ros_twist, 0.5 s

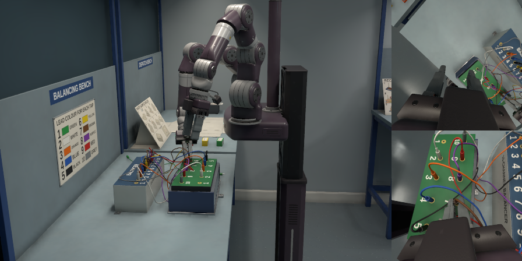R 303 105 145, -14 64 -75, 97 25 3, 11. L 246 445 338, 21 14 -97, 58 -82 1, 50. Base. Camera 72 1825 696, 11 -96 -24, -99 -11 -2

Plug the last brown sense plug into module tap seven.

right_twist: {linear: {x: -0.001, y: -0.001, z: -0.024}, angular: {x: 0.00, y: 0.00, z: 0.00}}
right_gripper: {position: 0.000}
left_twist: {linear: {x: -0.002, y: -0.001, z: 0.001}, angular: {x: 0.00, y: 0.00, z: 0.00}}
left_gripper: {position: 0.050}
cmd_vel: {linear: {x: 0.000, y: 0.000}, angular: {z: 0.000}}
